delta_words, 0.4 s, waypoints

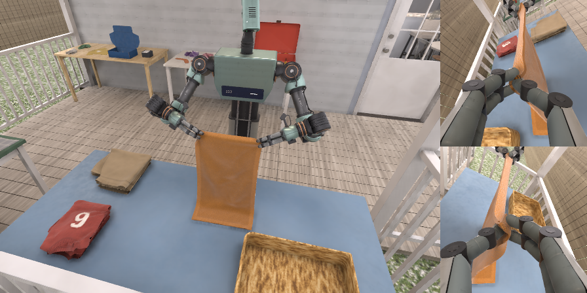R -85 557 840, 82 38 -43, -19 -52 -83, 0, tips 0 -19 143, 12 -3 145, -12 -1 144. L 172 556 783, -92 39 -3, 19 52 83, 0, tips 0 5 144, 12 -1 146, -12 -3 147. Base. Camera 1761, 1 59 81, 100 -1 0

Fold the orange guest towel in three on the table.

R right 10 down 40 away 50 ccw 1 tipright 2t500528485i500477485m500480487 L right 10 down 40 away 50 tipaway 1 cw 1 tipleft 2 open 1t500471480i500524485m500526484 B500500500
